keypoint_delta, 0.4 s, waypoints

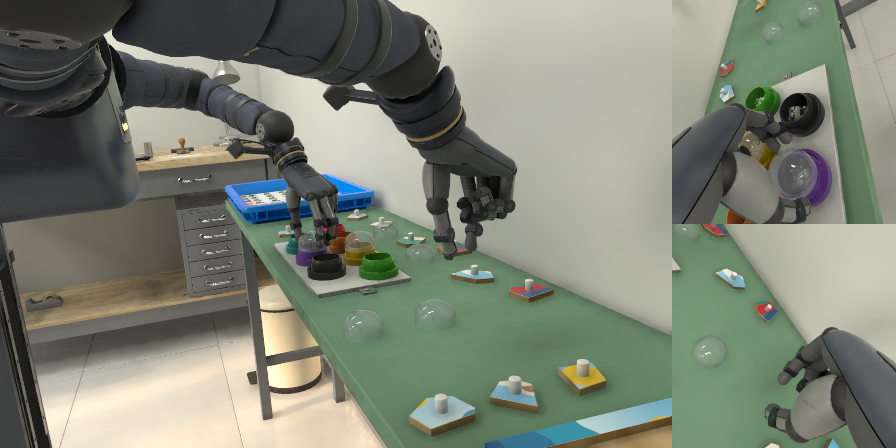R 124 164 582, 0 100 0, 74 0 67, 12, tips 15 28 124, 15 66 125, 7 44 74, -10 41 66, -21 39 60. L -66 245 985, 0 100 0, -64 0 77, 59, tips 15 -10 124, 24 -84 125, 6 -84 125, -10 -40 66, -21 -40 59. Base. Camera 301, -2 22 97, 100 8 0

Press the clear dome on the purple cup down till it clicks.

R500500500497500497503500503t500500500i500500500m500500500r500500500l500500500 L502503499506499492493499508t500495500i500505500m500505500r500500500l500500501 B500500500
